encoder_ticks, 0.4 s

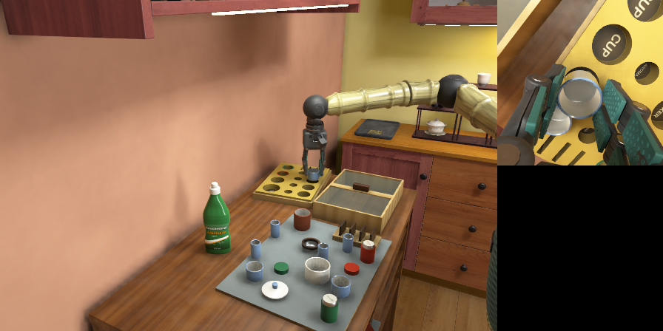R joints 107 52 72 96 100 85 -78, 787 -316 831, -1 0 -100, 87 50 -1, 42. Torso joints 463. Camera 224 939 1408, 52 -77 -38, -83 -55 -2
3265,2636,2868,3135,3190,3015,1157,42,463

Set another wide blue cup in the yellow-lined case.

3265,2635,2868,3136,3190,3015,1159,37,463
